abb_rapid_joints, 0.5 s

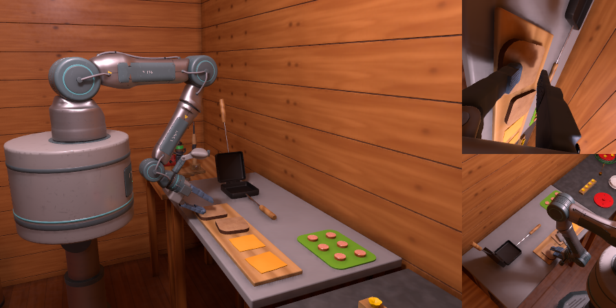R joints -22 82 134 10 -90 97, 434 116 66, 80 14 -58, 57 10 81, 32. Torso joints 454. Base. Camera 250 -1153 568, 20 95 -24, 98 -21 0
MoveAbsJ [-21.6,82.1,134.1,9.6,-90.3,96.8], vmax, fine, tool0;
g_MoveTo 31.5;
Set_torso [453.8];
Set_base [0.0,0.0,0.0];

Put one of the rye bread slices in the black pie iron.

MoveAbsJ [-21.3,83.5,135.4,8.3,-93.1,96.2], vmax, fine, tool0;
g_MoveTo 31.7;
